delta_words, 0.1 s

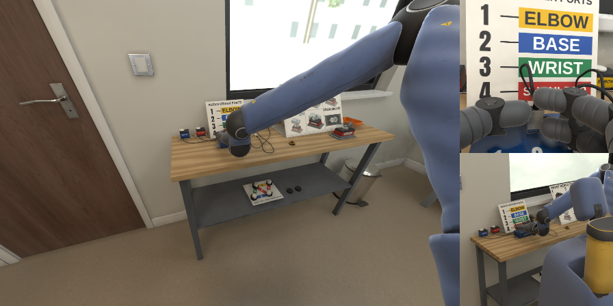R 2 329 722, -12 23 97, 99 -3 13, 4, tips 0 -16 159, 15 6 160, -15 15 161. Base. Head -2 32. Camera 396, 0 53 85, 100 0 0

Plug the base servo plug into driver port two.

R down 4 close 4t500510494i500492495m500491495 B500500500 E500500
